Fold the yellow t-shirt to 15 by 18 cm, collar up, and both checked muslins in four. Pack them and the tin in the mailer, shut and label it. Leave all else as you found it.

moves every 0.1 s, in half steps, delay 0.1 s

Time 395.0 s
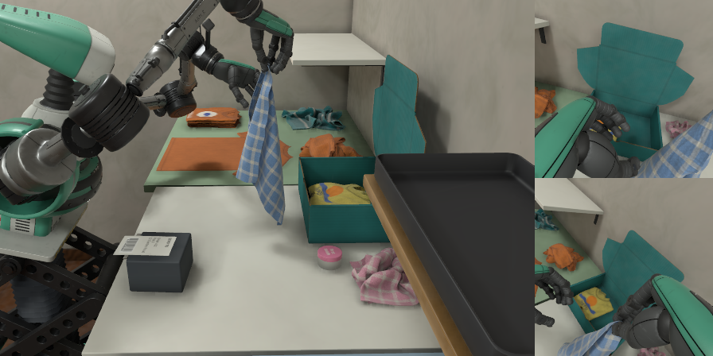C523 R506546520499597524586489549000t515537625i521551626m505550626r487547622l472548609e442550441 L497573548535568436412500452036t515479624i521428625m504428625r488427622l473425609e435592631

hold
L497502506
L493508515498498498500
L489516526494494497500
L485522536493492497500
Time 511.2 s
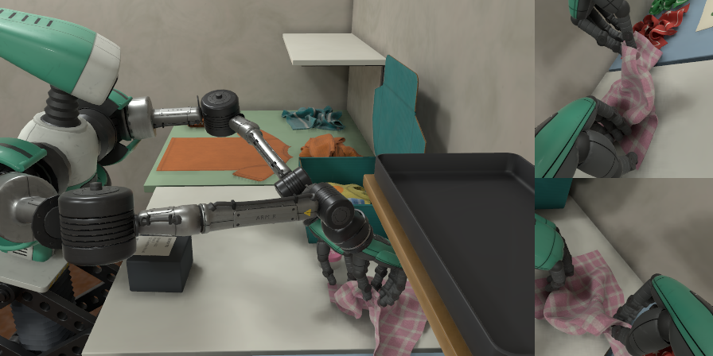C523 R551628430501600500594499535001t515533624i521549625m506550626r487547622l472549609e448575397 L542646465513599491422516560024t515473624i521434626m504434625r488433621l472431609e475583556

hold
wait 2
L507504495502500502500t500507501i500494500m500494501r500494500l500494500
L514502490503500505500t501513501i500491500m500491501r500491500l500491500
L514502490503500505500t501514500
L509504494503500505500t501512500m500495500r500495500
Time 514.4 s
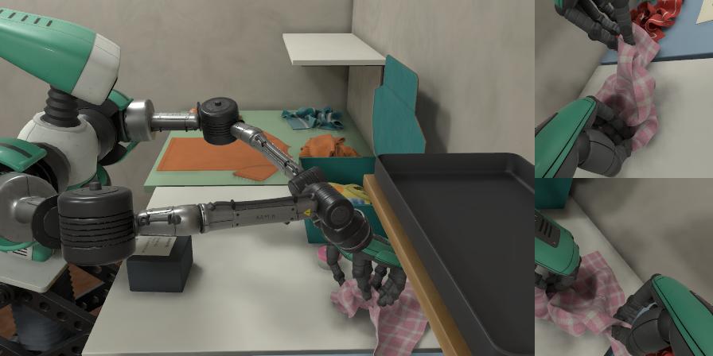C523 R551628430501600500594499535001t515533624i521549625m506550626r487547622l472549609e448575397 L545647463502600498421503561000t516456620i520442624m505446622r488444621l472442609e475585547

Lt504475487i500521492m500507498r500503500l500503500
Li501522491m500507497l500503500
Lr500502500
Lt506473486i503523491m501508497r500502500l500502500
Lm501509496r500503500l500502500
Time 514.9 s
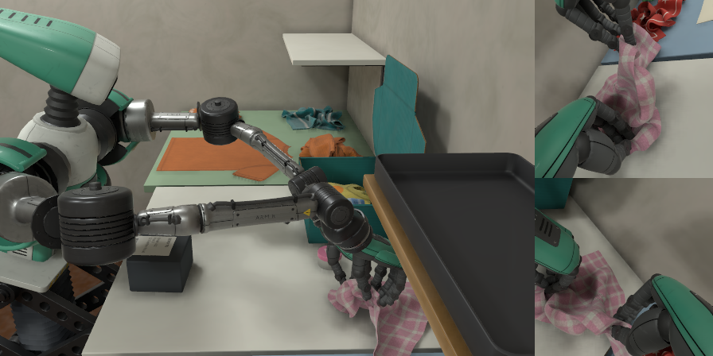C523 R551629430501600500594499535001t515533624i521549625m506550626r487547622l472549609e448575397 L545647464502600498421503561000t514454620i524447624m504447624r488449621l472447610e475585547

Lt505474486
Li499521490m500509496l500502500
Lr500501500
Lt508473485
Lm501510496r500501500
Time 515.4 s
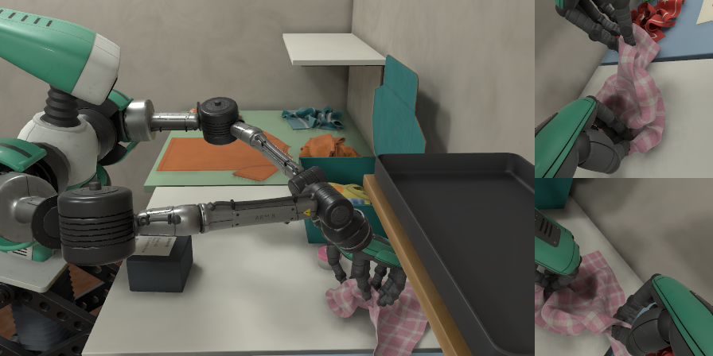C523 R551628430501600500594499535001t515533624i521549625m506550626r487547622l472549609e448575397 L545647463502600498421503561000t512454621i520446625m504447624r488451621l472450610e475585547

hold
L500506502i499522490l500501500
L500498502m501510495
L500488502502500502500r500501500e501488496
L500472500504500503500t508472484m502511495e499480494
L500460502504498503500t508471484i498522489m502511495e499480494
L495458507e499478506
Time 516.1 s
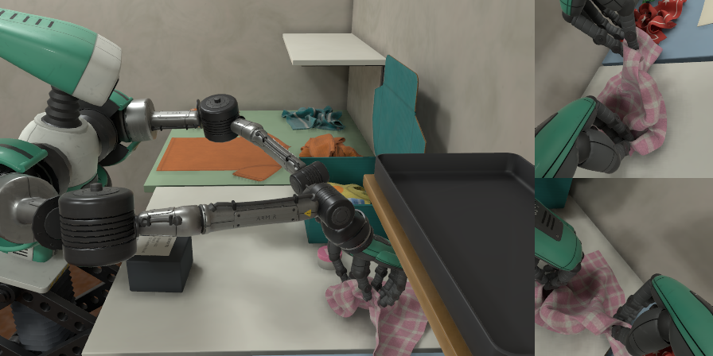C523 R551629430501600500594499535001t515533624i521549625m506550626r487547622l472549609e448575397 L545643464501600500421501561000t512455621i521447626m504448625r487453621l472451610e475583546

L493460513500496500500
L490468519i497522490m501512494
L490474520500498500500
L491482517500498502500
L494486511t507471483i498522489m500513493
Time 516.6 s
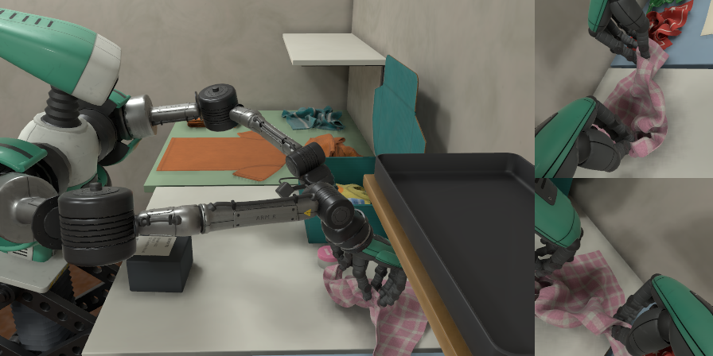C523 R551629430501600500594499535001t515533624i521549625m506550626r487547622l472549609e448575397 L543635468500600500419500559000t513454621i521448626m505447626r488453621l472451610e475578551

L495492505
hold
hold
Li498522489
hold
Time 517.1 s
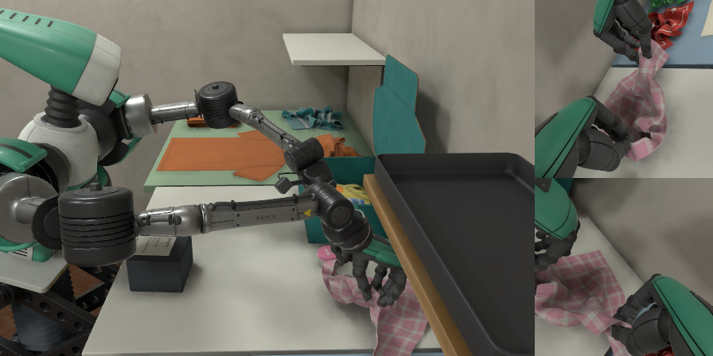C523 R551629430501600500594499535001t515533624i521549625m506550626r487547622l472549609e448575397 L542633469500600500419500558000t513453621i521448626m504447627r488453621l472451610e474576553

hold
hold
hold
R485500505 L488496510500498500500
R469500510500498500500 L474492519
R450498515500496500500e471484470 L459486531500496498500
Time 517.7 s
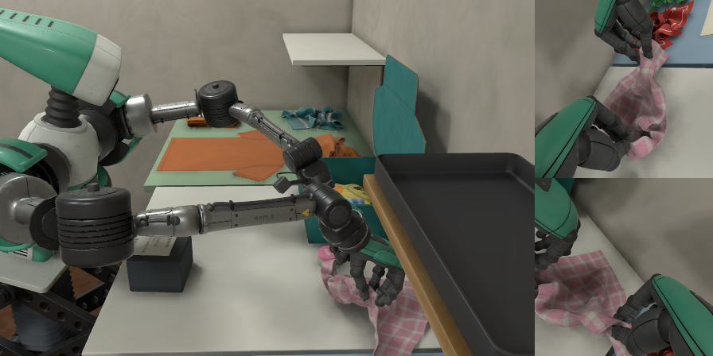C523 R550629431501600500594499535001t515533624i521549625m506550626r487547622l472549609e447575396 L541633469499600500419499558000t513453621i521448626m504447626r488453621l472451610e474576554

R439498519500496500500e464480467 L452480536
R433498518500496500500 L447474533500496500500
R434496516500496502500 L446468526500496502500
R437486512500496502500 L450462519
R441472509 L455454514e485468528
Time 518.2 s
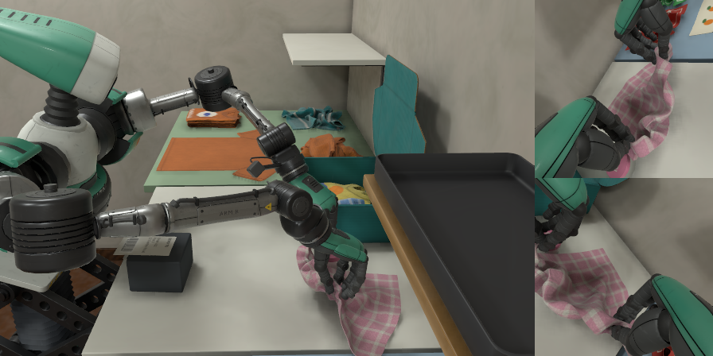C523 R534628435501600500592499538001t515533624i521549625m506550626r487547622l472549609e438572387 L528627477500600500417500555000t513453621i521448626m504447626r488453621l472451610e471570567

R448456506t505539480e463482479 L459450510502498500500e486466520
R452450505500498502500 L462450509e485472515
R458442504 L466446506e485472513
R460446505500496502500 L468448508e485474513
R462444505 L470448508
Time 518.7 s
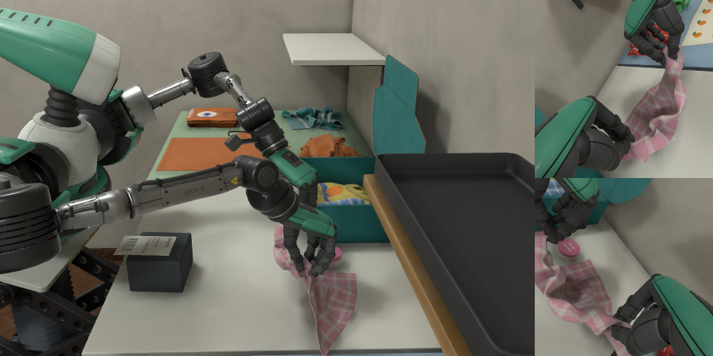C523 R521616437501600500592499540001t515533624i521549625m506550626r487547622l472549609e428568381 L518614480500600500416500554000t513453621i521448626m504447626r488453621l472451610e467562572

R464444509 L469446510
R465442512 L469444512500498500500
R467440514 L468442516
R468440516 L472442519
R470440517 L472444521e479476516
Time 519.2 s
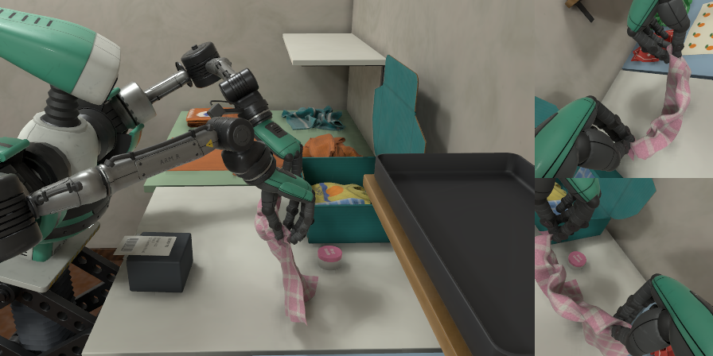C523 R512601440501600500591499541001t515533624i521549625m506550626r487547622l472549609e423565379 L510600483500600500416500553000t513453621i521448626m504447626r488453621l472451610e463556577

R474442519e493476507 L473444523
R473442523 L473444525500498500500
R474442528500498500500 L474444530
R474444532 L475448534502498502500
R477450536 L478452539502498502500
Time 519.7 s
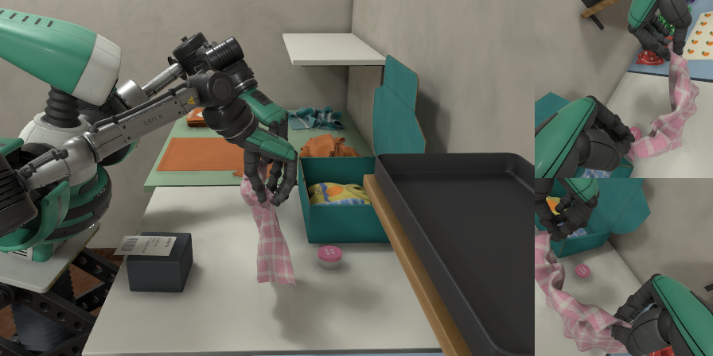C523 R505586446501600500591499541001t515533624i521549625m506550626r487547622l472549609e421559381 L503585490501600500415501553000t513453621i521448626m504447626r488453621l472451610e457551583

R478456543 L479456545500496500500
R478462549500500502500e508468522 L480462553
R480466551e509466526 L481466557500496500500
R484472550 L484472554
R487480546 L487480548
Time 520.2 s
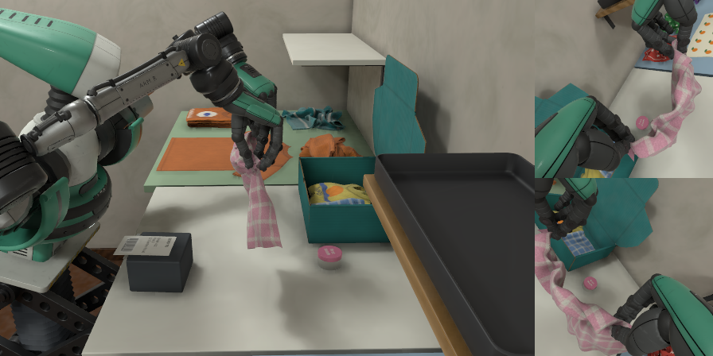C523 R500575457500600500591500541001t515533624i521549625m506550626r487547622l472549609e423552386 L497575503500600500414500550000t513453621i521448626m504447626r488453621l472451610e451551592

R491486537 L491484537502498500500e479502524
R493490527 L495488527e482498517
R495494513 L497494516
R499498504
hold
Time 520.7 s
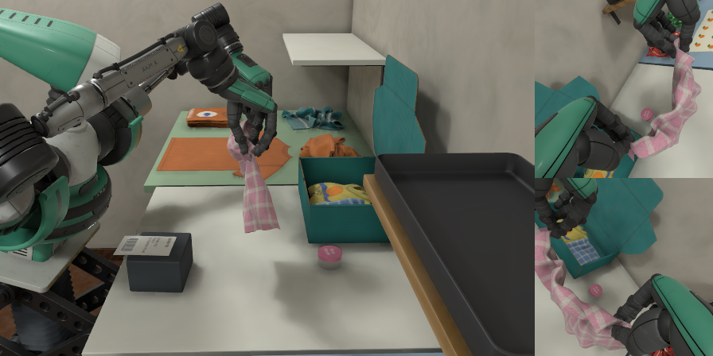C523 R498573465500600500591500541001t515533624i521549625m506550626r487547622l472549609e425548390 L496572510500600500413500549000t513453621i521448626m504447626r488453621l472451610e446552598

hold
hold
hold
hold
hold
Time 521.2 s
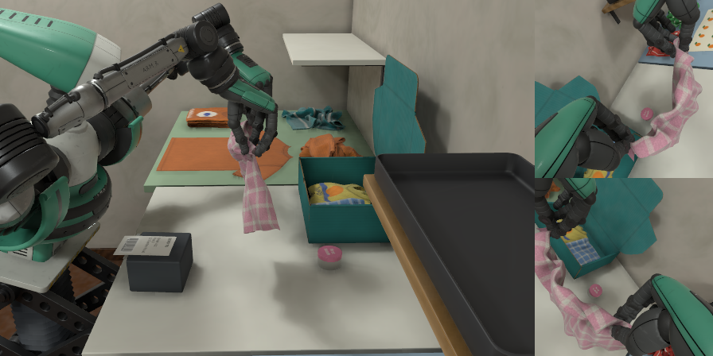C523 R498573465500600500591500541001t515533624i521549625m506550626r487547622l472549609e425548390 L496572510500600501413500549000t513453621i521448626m504447626r488453621l472451610e446552598

hold
hold
hold
hold
B496503502
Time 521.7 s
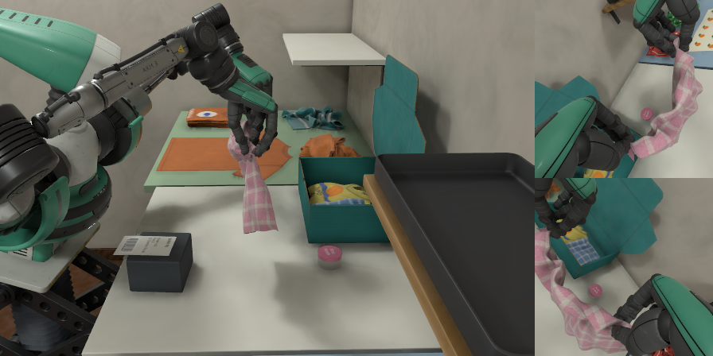C523 R498573465500600500591500541001t515533624i521549625m506550626r487547622l472549609e425548390 L496572510500600501413500549000t513453621i521448626m504447626r488453621l472451610e446552598

B489510506
B481518511
B473525516
B466530520
B462534522
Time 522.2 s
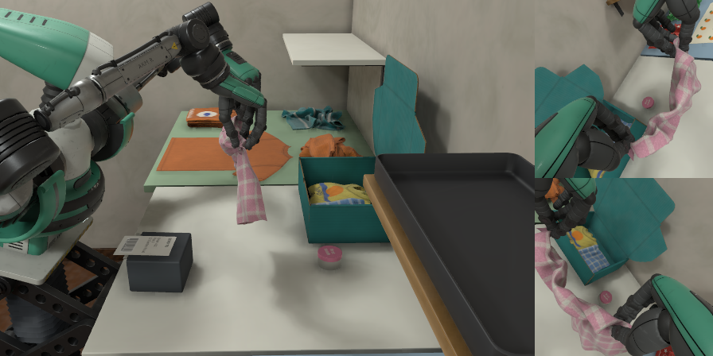C523 R492573478500600500589500545001t515533624i521549625m506550626r487547622l472549609e422548399 L488572523500600501411499546000t513453621i521448626m504447626r488453621l472451610e437552606

B461535523
B461535522
B463533521
B467530519
B473524516
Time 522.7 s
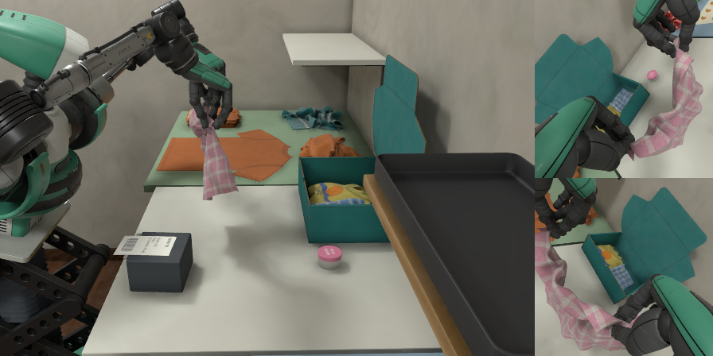C523 R474573507500600500586500552001t515533624i521549625m506550626r487547622l472549609e411548422 L466572552500600500408500539000t513453621i521448626m504447626r488453621l472451610e410552631

B481518512
B490510507
hold
hold
hold
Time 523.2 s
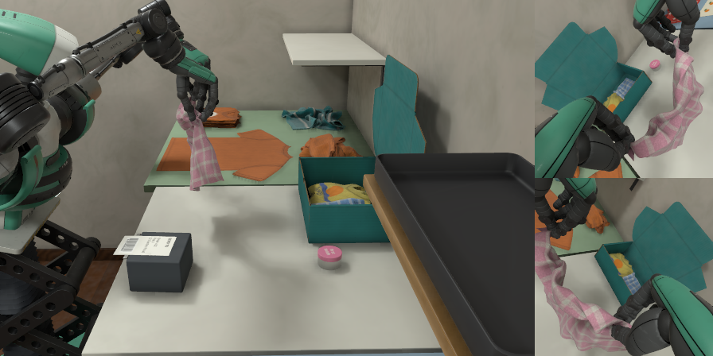C523 R467572518501600500584500554001t515533624i521549625m506550626r487547622l472549609e406548432 L458572562500600500407500536000t513453621i521448626m504447626r488453621l472451610e397552641

hold
hold
hold
R500500500
L500500498
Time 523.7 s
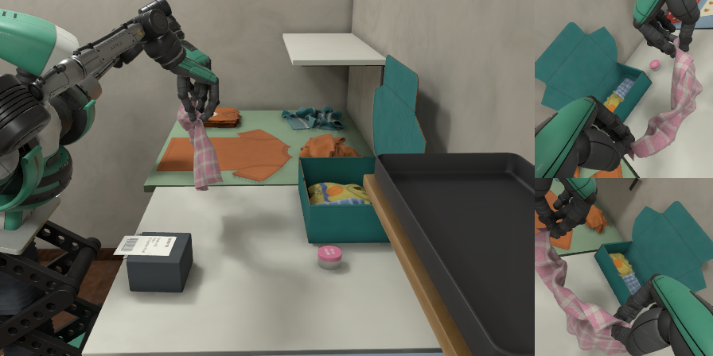C523 R467573517500600500584500554001t515533624i521549625m506550626r487547622l472549609e406548432 L458572562500600500407500536000t513453621i521448626m504447626r488453621l472451610e397552640

hold
hold
hold
hold
hold
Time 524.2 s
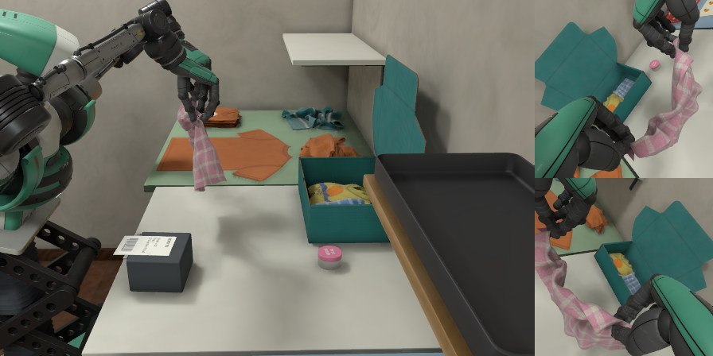C523 R467573517500600500584500554001t515533624i521549625m506550626r487547622l472549609e406548432 L458572561500600501407500536000t513453621i521448626m504447626r488453621l472451610e397552640

hold
hold
hold
hold
hold
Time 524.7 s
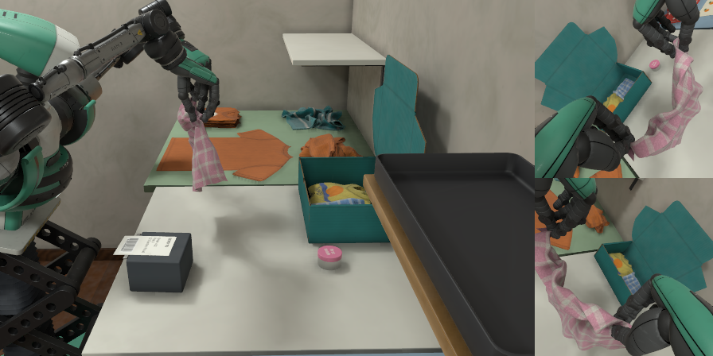C523 R467573517500600500584500554001t515533624i521549625m506550626r487547622l472549609e406548432 L458572561500600501407500536000t513453621i521448626m504447626r488453621l472451610e397552640

hold
hold
hold
R492504498502504500500 L495504503
R482510499502510500500e498510489 L488510508498500500500
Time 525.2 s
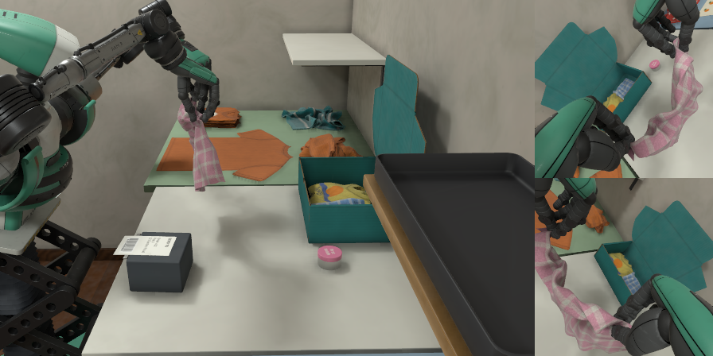C523 R467573517500600500584500554001t515533624i521549625m506550626r487547622l472549609e406548432 L458572561500600501407500536000t513453621i521448626m504447626r488453621l472451610e397552640

R472516499504516501500e497516485 L483516513496500499500
R464518499504518501500e495514485 L479520516494500499500
R462520497504520503500e493514482 L479522516494500501500
R462518497504520501500e495514485 L479520516494500501500
R466520498504518501500 L479520514494500501500
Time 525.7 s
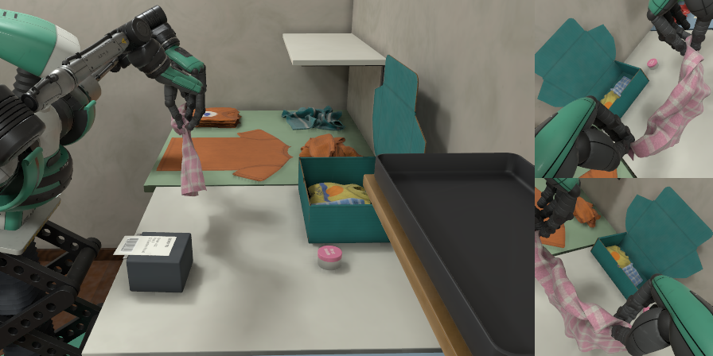C523 R459577516500600504591499541001t515533624i521549625m506550626r487547622l472549609e405551429 L454577565500600496407502536000t513453621i521448626m504447626r488453621l472451610e393556646

R470518498504516501500 L481518513
R476512497504514503500 L486514511498500500500
R482508499502510502500 L490510508498500500500
R490504498 L495504505
hold
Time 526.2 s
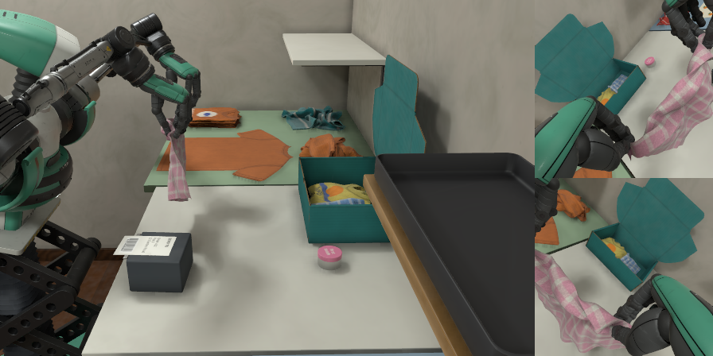C523 R453581516500600507596498529001t515534624i521549625m506550626r487547622l472549609e403553426 L450581567501600493407503536000t513453621i521448626m504447626r488453621l472451610e388561650

R500500500
hold
hold
hold
hold
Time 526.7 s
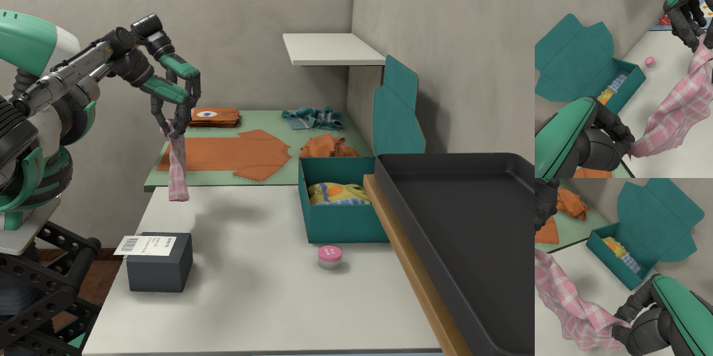C523 R453581516500600507596498529001t515534624i521549625m506550626r487547622l472549609e403553426 L450581568500600493407503536000t513453621i521448626m504447626r488453621l472451610e388561651

L500500498
hold
hold
hold
hold
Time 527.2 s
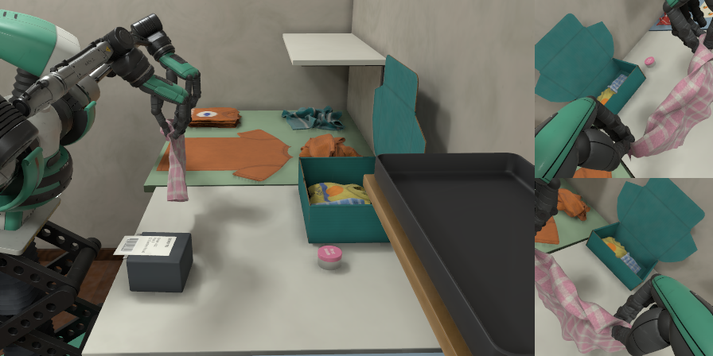C523 R453581516500600507596499529001t515534624i521549625m506550626r487547622l472549609e403553426 L450581567500600493407503536000t513453621i521448626m504447626r488453621l472451610e388561650

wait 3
R492508498 L492508500
R482520497 L484520501
R478536496 L477536502
R482546497 L481544502
R500548498 L500548502
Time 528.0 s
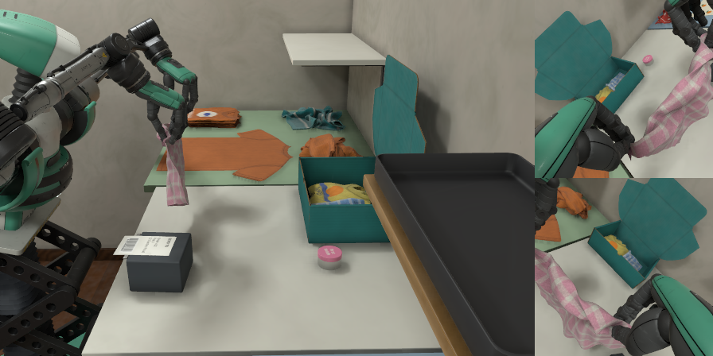C523 R450584516500600507596498529001t515534624i521549625m506550626r487547622l472549609e402554424 L448584568500600493407503536000t513453621i521448626m504447626r488453621l472451610e387563652

R520544500 L520546502
R536538501e512508502 L536540503
R545534500e513504507 L544532504
R547530501 L546530503
R544532502 L547532501e518502493
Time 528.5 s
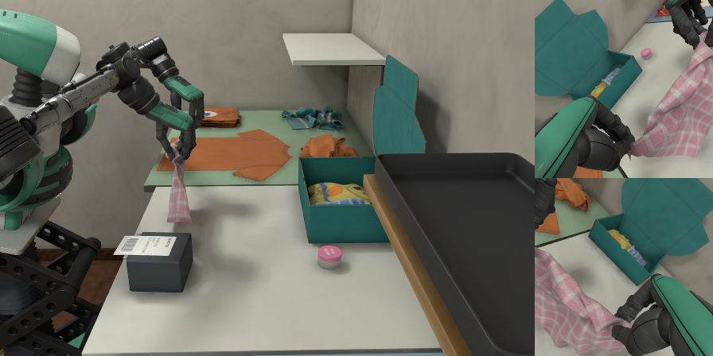C523 R455596515499600507596499529001t515534624i521549625m506550626r487547622l472549609e404557424 L453596568500600493407503536000t513453621i521448626m504447626r488453621l472451610e388567653

R546532503 L546532503e516500493
R546530503 L546530503
R547528501 L546528503
R547530501 L546530503
R546532503 L546530503
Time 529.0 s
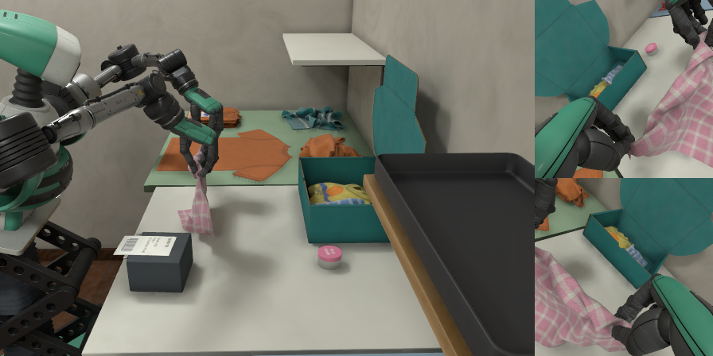C523 R468604516499600506596499529001t515534624i521549625m506550626r487547622l472549609e410560427 L465605569500600494407502536000t513453621i521448626m504447626r488453621l472451610e393568650

R544532502500502498500 L545532500498498498500
R544532502501502494500e516508511 L543534500499498496500
R542534502502500492500e514504513 L542534502499500494500
R540534502502500492500e514508511 L540534502500500492500
R540536502502500492500 L540538502500500492500
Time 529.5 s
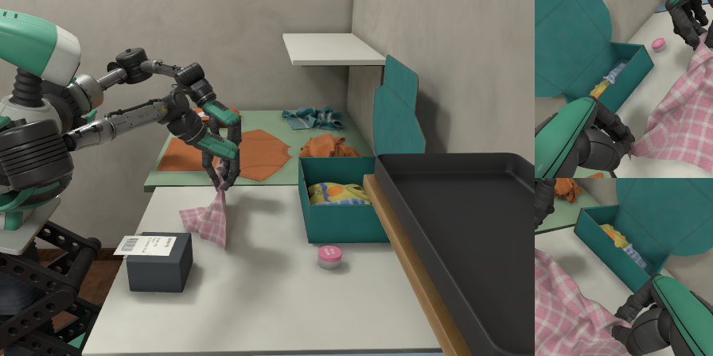C523 R479612516501600507596497529001t515534624i521549625m506550626r487547622l472549609e415563430 L476612569502600493407504536000t513453621i521448626m504447626r488453621l472451610e399570648

R542534502502502492500 L542536502500498492500
R540538502502502492500 L540538502500498492500
R540536502500500492500 L540536502500498492500
R540536502500500492500 L540536502500500492500
R540536502502500490500 L538536501500500490500e516508489
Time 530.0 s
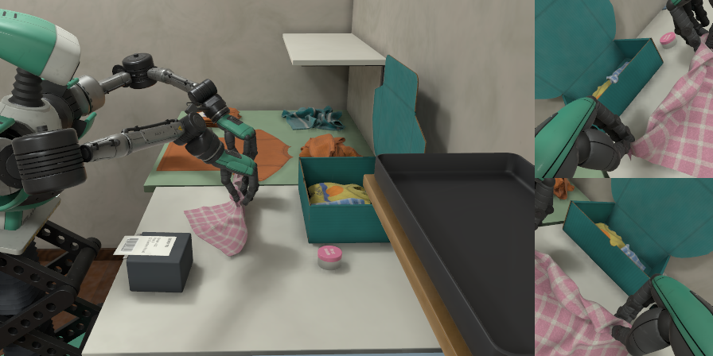C523 R490622517508599507595491528001t515534624i521549625m506550626r487547622l472549609e419567433 L487622570508599493407510536000t513453621i521448626m504447626r488453621l472451610e404574645

R540538504502502488500m499485492e514518511 L538536503500498488500
R540538502501502486500e514514513 L540536502501498486500
R538536501501502486500 L538538501501498486500
R538536501501502484500 L538536501501498484500
R538536503501502484500 L538536501501498484500
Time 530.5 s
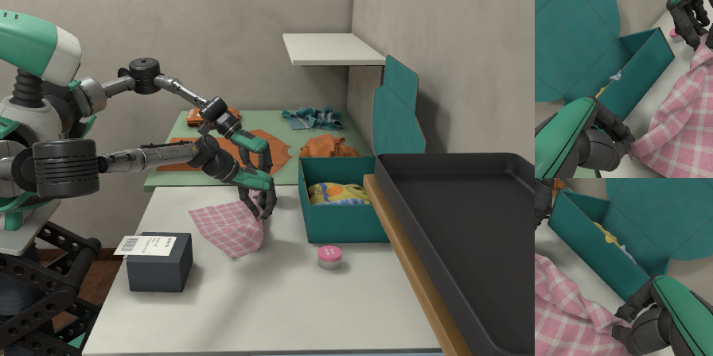C523 R502633518518598508594480528001t515534624i521549625m506550627r487547622l472549609e424572437 L499633571519598494408520535000t513453621i521448626m504447626r488453621l472451610e409577642

R536534503501500484500 L536534501499500484500
R532530502501500484500 L532530502499500484500
R524524501501502486500 L524524503501498486500
R518514501500502490500 L516516501500498490500
R508508500501500494500 L508508500499500494500
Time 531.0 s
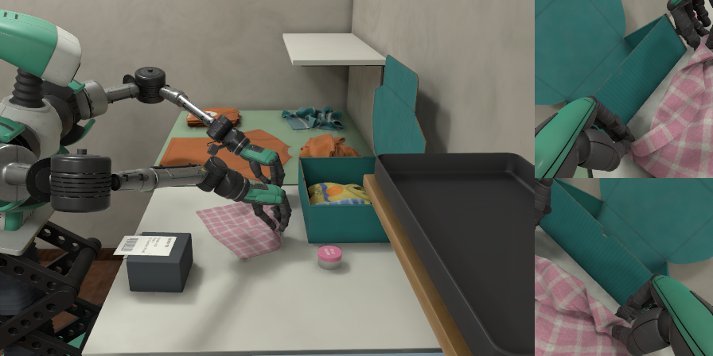C523 R511642518531595508591468527001t515534624i521549625m506551627r487547622l472549609e427580440 L509642571532595495412532534000t513453621i521448626m504447626r488453621l472451610e412584640

R502502500
hold
hold
R500498500t505538482i497478488 L500498500t507472484
R500496500t503527489i499488494m499494495r499507501l499506501 L500496500t505484492i499512494m500505496r499493501l499494501
R498494500t501504498i500510501m498512500r499516501l498517501 L498494500t503508501i500493499m500489499r499484501l498485501
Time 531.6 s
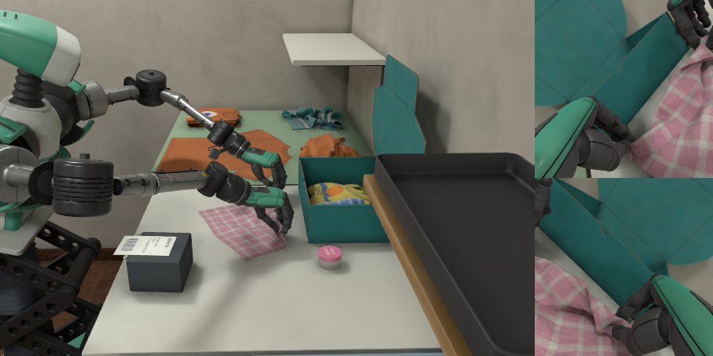C523 R512643518534594508590465526001t515534624i521550625m506551627r487547622l472549609e427581440 L510643571534594495413534535000t513453621i521448626m504447626r488453621l472451610e412586640

R498494500t500486501i500521501m498521499r500524500l500524500 L498494500t502526503i500480499m500483499r499473502l499477500
R498494500t500482501i498522500m499520498r500518500 L498494500t502531504i499479500m500485499r500482500l501478499
R498494500i498518498m500514498r501509499l501510499 L498494500t502525503i499482500m500486500r501491499l502486499
Rt500492500i498508499m500506499r501506499l501506499 Lt500510500i499493500m500493500r501495498
R498496500t500498500i499503500 Lt500502500r501496499
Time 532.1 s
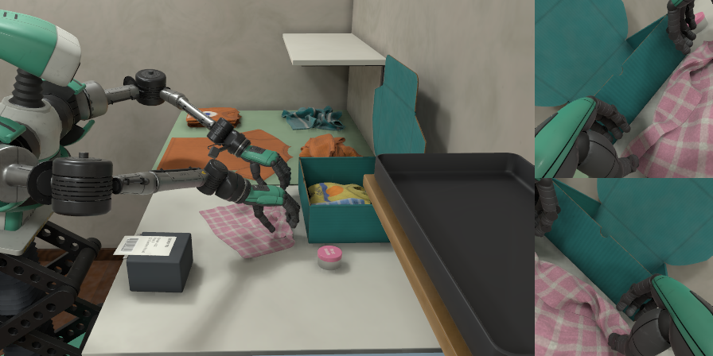C523 R512641518534594508590465526036t515521625i522572626m504573625r487571622l472573610e427580440 L510642571534594495412534534036t515479624i521427625m504429625r487429622l472425610e412585640

Lt500499500i500501500
Rt500501500
Rr500501500
hold
R500498500 L498496500
R498484500 L498482500
R496466499e494478497 L498466502
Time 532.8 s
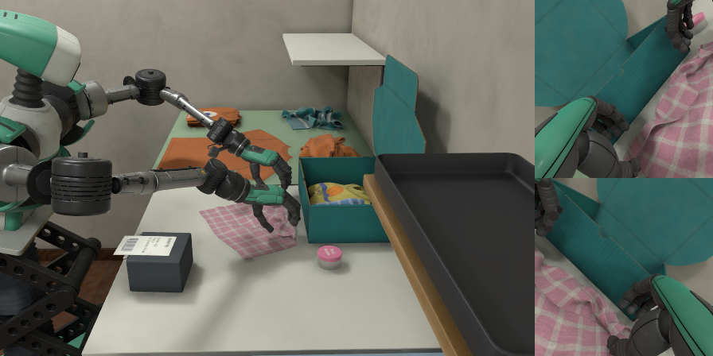C523 R512641518534594508590465526040t515519624i521575626m504575625r488575622l472576609e427580439 L509641571534594495412534534040t515481624i521426625m504426625r488425621l472424610e412585640

R492450498498498500500e491464496 L494450501502500500500
R490444498495494503500e489464494 L486444497501498504500
R485456491492486509500e484468487 L473454491502496509500
R481472482489478512500e481466484 L463472483504496513500
R479476473489474512500 L452478474503496515500
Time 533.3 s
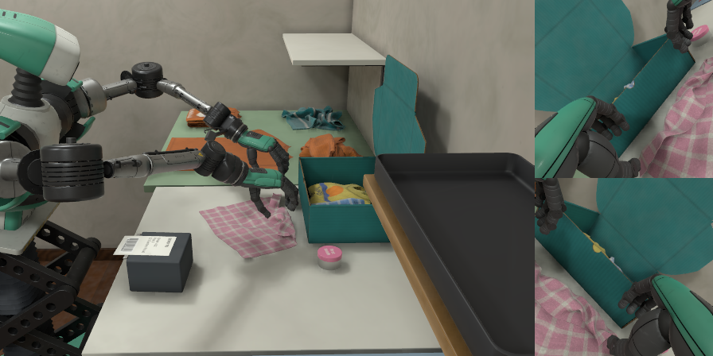C523 R510631517531595507589469532040t515519624i521575626m504575625r488575622l472576609e425573438 L506630570532595496411531533040t515481624i521426625m504426625r488425621l472424610e410579641

R475482471489474514500 L441484470503496517500
R473488468489474514500 L437486468503496515500e499476496
R473488468489474512500 L437490468503496515500
R473494470489474512500 L439494468503496515500
R474498475491474513500 L443498469503496515500
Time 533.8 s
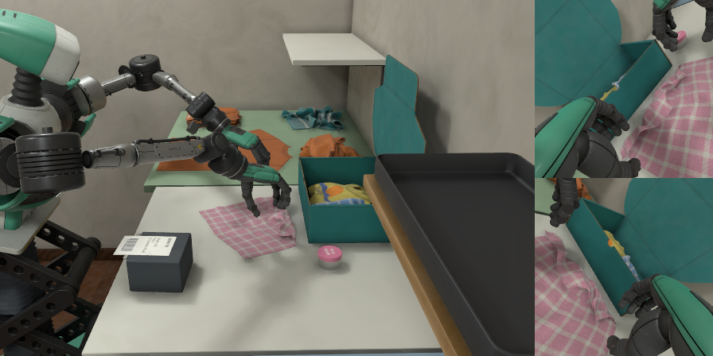C523 R504627510520598504583481552040t515519624i521575626m504575625r488575622l472576609e419568432 L493626564521598499407520531040t515481624i521426625m504426625r488425621l472424610e410574640

R476502479493472513500 L446502471502494513500
R477506479496470511500 L448506472500492512500
R479510482498468512500 L450512474498492512500e509492487
R479514482498470510500e498518491 L452516474500492512500e508488489
R481518484498472510500e501514496 L457518478500494510500
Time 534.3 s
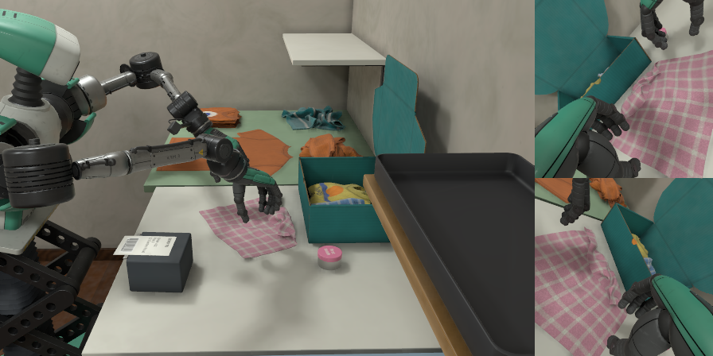C523 R497627504509600501569493572040t515519624i521575626m504575625r488575622l472576609e416571428 L478627556509600501404509525040t515481624i521426625m504426625r488425621l472424610e411571638

R482518486497474507500 L461518478498494510500
R485516491497480507500 L470518484498494508500
R491510494499486506500 L480512488
R496506497 L489506494502498502500
hold
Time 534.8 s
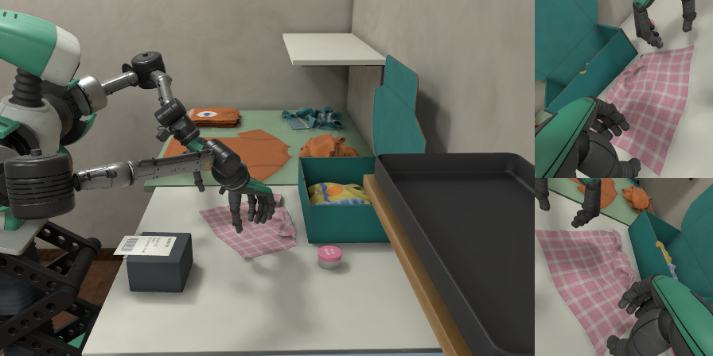C523 R492632500500600500551500586040t515519624i521575626m504575625r488575622l472576609e416575427 L468632550501600500402501520040t515481624i521426625m504426625r488425621l472424610e414571635

R498500500500500500500
hold
R500502500t500498500i500501500m500501500r500501500l500502500 L500502500t500501500i500498500m500499500r500498500l500498500
R508518500500494500500 L502518500498500500500
R516536499502488498500 L506536499498498498500i500499500
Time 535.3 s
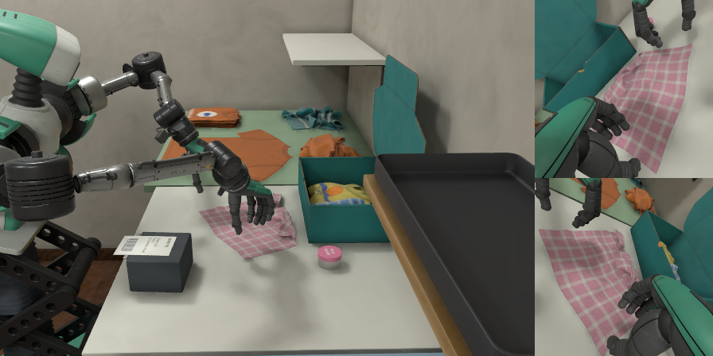C523 R492633500500600500550500587041t515519624i521575626m504575625r488575622l472577609e416575427 L467633550500600500402500519041t515481624i521425625m504425625r488424621l472423610e414571635

R523548498502486498500 L508548500m500499500
R521544496502488498500 L508546500500498498500
R513528498502492498500 L504528499
R504508499
hold
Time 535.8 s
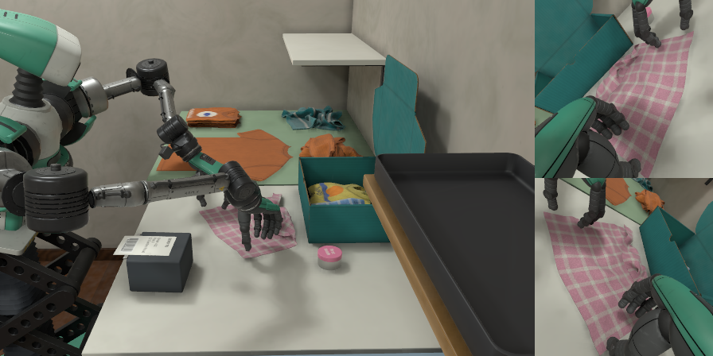C523 R497642500500600502541498591043t515518624i521576626m504576625r488576622l472578609e420582430 L469642550502600500402502518043t515482624i521424625m504424625r488423621l472422610e416576634

hold
R500506500 L500506500e500496500
R500514500 L500514500e503500496
R500518500 L500518500e502504498
R498518500 L500518502
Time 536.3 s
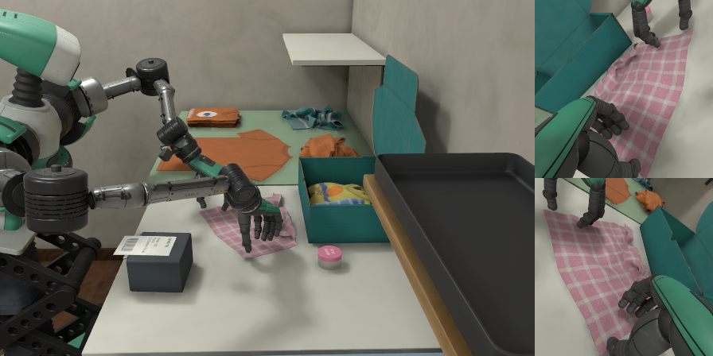C523 R497644500501600502541498591043t515518624i521576626m504576625r488576622l472578609e420582430 L469644550502600500402502518043t515482624i521424625m504424625r488423621l472422610e416576633

R500516500 L500514502
R498516500 L498516500
R500510500
L500508500
hold
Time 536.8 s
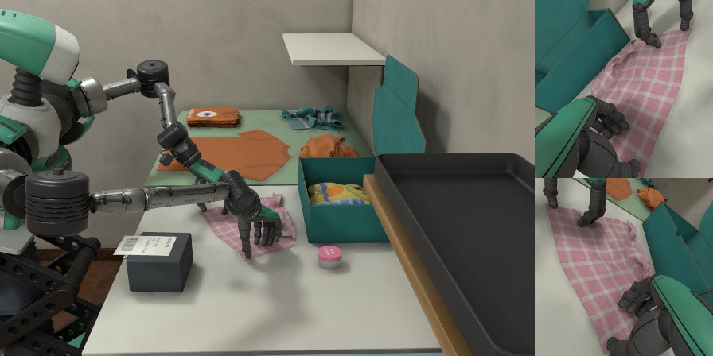C523 R497647500501600502541498591043t515518624i521576626m504576625r488576622l472578609e421584430 L469647550502600500402502518043t514482624i521424625m504424625r488423621l472422610e417577633

hold
R500504502498500502500t500503500i500497500m500498500r500497500l500497500 Lt501498500i500502500m500502500r500502500l500501500
R500506502t500505500i500494500m500496500r500495500l500495500 L500508498500500502500t501495500i500504500m500505500r500505500l500503500
R499506504m500496500l500495500 Li500504500
R497504504t500505500i500494500m500495500r500495500l500495500 L503508496i500504500m500505500r500504500l500504500
R497504506t500504500i500494500m500496500r500495500l500495500 L503508496t501496500i500504500m500504500r500504500l500503500
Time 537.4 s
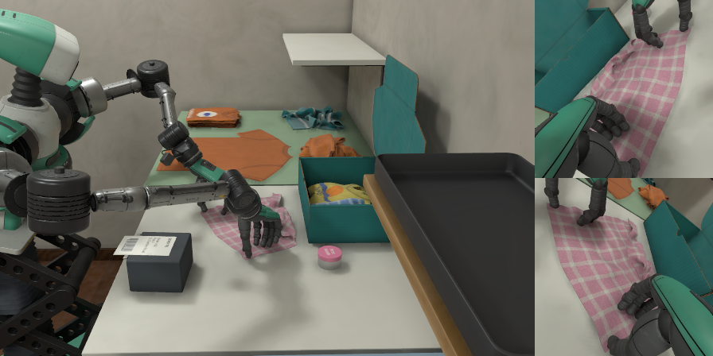C523 R497647500501600501541499591036t515520624i521571626m504572625r488572622l472574609e421583431 L469647550501600500402501518037t514480624i521427625m504428625r488427621l472424610e417577633

Rt500504500i500494500m500496500r500495500l501495500 L501508496t501496500i500504500m500504500r500504500l500504500
R499504504t501504500i500494500m500496500r500495500l501495500 L501508496i500504500m500504500r500504500l500504500
R497506506t501505500i500494500m500496500r500495500l500495500 L501508496t501495500i500504500m500504500r500504500l500504500
Rt501505500i500494500m500496500r500495500l500495500 L503508494i500504500m500504500r500504500l500505500
R497504504t501505500i500494500m500496500r500495500l500495500 Lt501495500i500504500m500504500r500504500l500506500
